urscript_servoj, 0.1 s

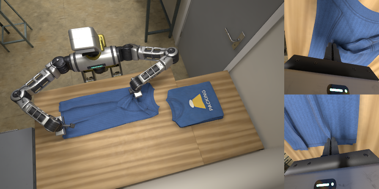R joints 94 57 -86 99 -79 104 -46, 417 -279 32, -17 0 -99, 99 0 -17, 2. L joints 123 61 -111 131 -67 88 164, 299 215 47, -10 -1 -99, 98 14 -10, 3. Torso joints 232. Base. Camera 770 114 1223, -36 11 -93, 24 97 3
servoj([1.6416, 0.9878, -1.4932, 1.7332, -1.3873, 1.8225, -0.7947]) # right
rq_move(249) # right
servoj([2.1545, 1.0571, -1.9448, 2.2850, -1.1701, 1.5374, 2.8707]) # left
rq_move(248) # left
set_torso([0.232])
set_base([0.000, 0.000, 0.0000])

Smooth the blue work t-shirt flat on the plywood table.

servoj([1.6339, 0.9886, -1.4960, 1.7347, -1.3926, 1.8148, -0.7954]) # right
rq_move(252) # right
servoj([2.1442, 1.0674, -1.9526, 2.3017, -1.1876, 1.5278, 2.8774]) # left
rq_move(255) # left
